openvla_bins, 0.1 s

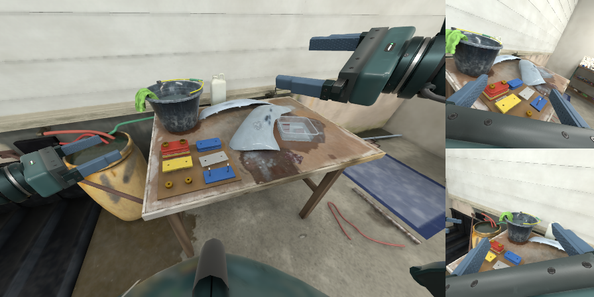R 140 -155 265, -70 -40 59, 63 -73 27, 110. L -285 -2 355, 61 -45 65, 80 32 -52, 110. Base. Camera 435, 0 -77 -64

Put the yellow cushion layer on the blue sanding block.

128 128 128 128 128 128 255 128 128 128 128 128 128 255 130 128 128
